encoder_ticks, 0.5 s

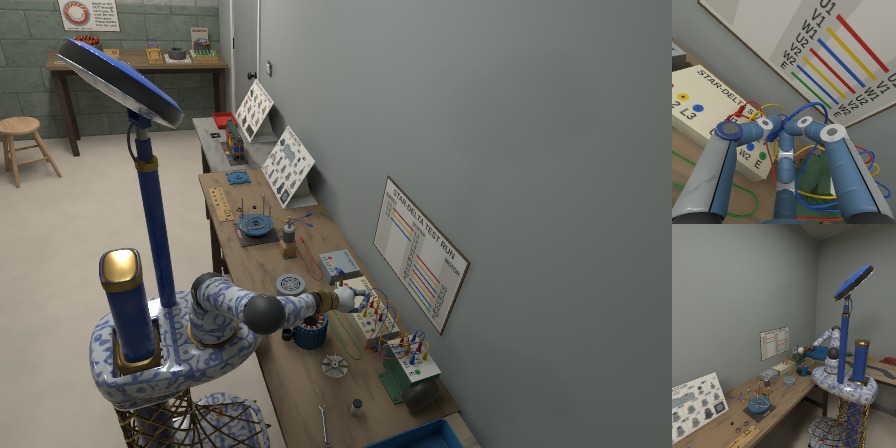R joints 80 57 67 139 -12 -40 33, 570 -65 216, 93 17 -32, 22 -97 11, 3, tips 0 -13 145, 5 6 142, -5 6 142. Torso joints 585. Base. Camera -59 -966 1302, 37 71 -59, 92 -39 11
2954,2698,2806,3633,1912,1597,2421,3,0,-13,145,5,6,142,-5,6,142,585,0,0,2048

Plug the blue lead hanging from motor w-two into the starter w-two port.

2934,3008,2723,3453,1580,1686,2384,13,0,9,132,-16,-9,125,14,-8,125,585,0,0,2048
